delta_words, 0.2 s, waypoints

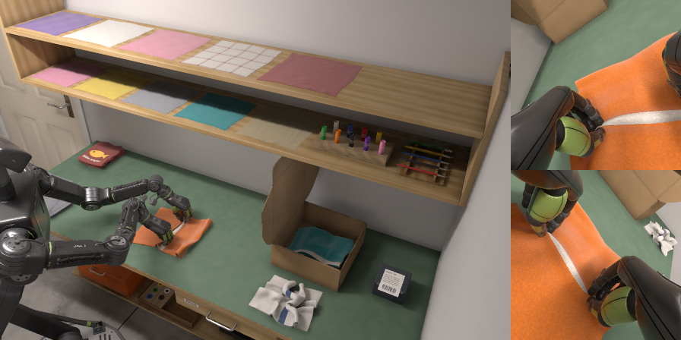R -399 1367 1391, 3 100 -2, 100 -4 -7, 1, tips 17 43 121, 21 59 125, 4 60 125, -12 55 122, -28 56 109. L -334 1366 1518, 4 100 -2, -99 5 13, 2, tips 16 -42 122, 21 -59 125, 4 -58 125, -13 -54 122, -28 -56 109. Base. Camera 1384, 0 58 82, 100 0 0

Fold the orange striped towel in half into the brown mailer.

R left 1 up 3 tipaway 0 close 1t500510496i500490497m500495498r500500500l500500500 L left 1 up 4 away 1 tipaway 0 close 2t501488495i499511496m500504498r500500500l500500500 B500500500
